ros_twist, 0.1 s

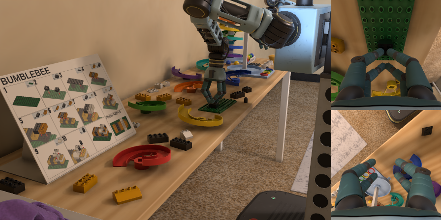R 309 -391 194, 0 1 -100, 50 87 1, 40, tips 19 -29 131, 19 28 131, -19 28 131, -19 -28 131. L 332 159 44, 0 13 -99, -100 -7 -1, 5, tips 18 9 131, 19 -12 132, -19 -6 130, -19 5 130. Base. Camera -372 1574 492, 52 -80 -30, -84 -55 0

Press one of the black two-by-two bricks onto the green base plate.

right_twist: {linear: {x: 0.000, y: 0.000, z: 0.000}, angular: {x: 0.00, y: 0.00, z: 0.00}}
right_gripper: {position: 0.041}
right_thumb: {thumb_x: 0.000, thumb_y: 0.000, thumb_z: 0.000}
right_index: {index_x: 0.000, index_y: 0.000, index_z: 0.000}
right_middle: {middle_x: 0.000, middle_y: 0.000, middle_z: 0.000}
right_ring: {ring_x: 0.000, ring_y: 0.000, ring_z: 0.000}
left_twist: {linear: {x: 0.001, y: -0.006, z: 0.039}, angular: {x: 0.00, y: 0.00, z: 0.00}}
left_gripper: {position: 0.000}
left_thumb: {thumb_x: 0.000, thumb_y: 0.000, thumb_z: 0.000}
left_index: {index_x: 0.000, index_y: 0.000, index_z: 0.000}
left_middle: {middle_x: 0.000, middle_y: 0.000, middle_z: 0.000}
left_ring: {ring_x: 0.000, ring_y: 0.000, ring_z: 0.000}
cmd_vel: {linear: {x: 0.000, y: 0.000}, angular: {z: 0.00}}
